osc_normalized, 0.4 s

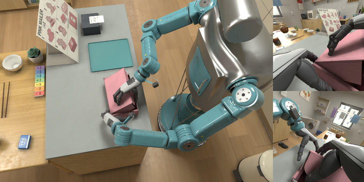R 518 73 934, 14 39 -91, 98 7 18, 76, tips 16 1 125, 21 90 126, 5 93 125. L 577 119 880, -36 -45 -82, -85 51 9, 90, tips 15 6 125, 21 -100 125, 4 -100 125. Base. Camera 581 501 1907, -11 -44 -89, -98 17 4

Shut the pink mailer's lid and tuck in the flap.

[-0.029, -0.003, -0.076, 0.001, 0.053, -0.001, -0.32, 0.000, 0.000, 0.000, 0.000, 0.000, 0.000, 0.000, 0.000, 0.000, 0.000, 0.000, 0.000, 0.000, 0.000, 0.000, -0.87, 0.000, 0.000, 0.000, -0.006, 0.000, 0.000, 0.000, 0.000, 0.000, 0.000, 0.000, 0.000]
